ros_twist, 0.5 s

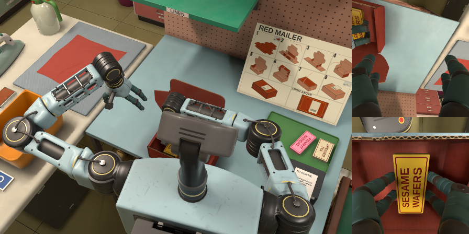R 395 151 873, -1 -1 -100, 20 98 -1, 47, tips 19 -30 130, 19 33 131, -19 32 131, -19 -31 131. L 414 339 1050, 26 0 -97, -1 100 0, 112, tips 19 66 131, 19 -67 131, -19 -66 131, -19 66 131. Base. Camera -317 -89 2011, 58 19 -79, 28 -96 -3

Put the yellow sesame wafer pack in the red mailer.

right_twist: {linear: {x: 0.001, y: 0.000, z: -0.045}, angular: {x: 0.00, y: 0.00, z: 0.00}}
right_gripper: {position: 0.032}
right_thumb: {thumb_x: 0.000, thumb_y: 0.000, thumb_z: 0.000}
right_index: {index_x: 0.000, index_y: 0.000, index_z: 0.000}
right_middle: {middle_x: 0.000, middle_y: 0.000, middle_z: 0.000}
right_ring: {ring_x: 0.000, ring_y: 0.000, ring_z: 0.000}
left_twist: {linear: {x: 0.000, y: 0.000, z: 0.000}, angular: {x: 0.00, y: 0.00, z: 0.00}}
left_gripper: {position: 0.112}
left_thumb: {thumb_x: 0.000, thumb_y: 0.000, thumb_z: 0.000}
left_index: {index_x: 0.000, index_y: 0.000, index_z: 0.000}
left_middle: {middle_x: 0.000, middle_y: 0.000, middle_z: 0.000}
left_ring: {ring_x: 0.000, ring_y: 0.000, ring_z: 0.000}
cmd_vel: {linear: {x: 0.000, y: 0.000}, angular: {z: 0.000}}
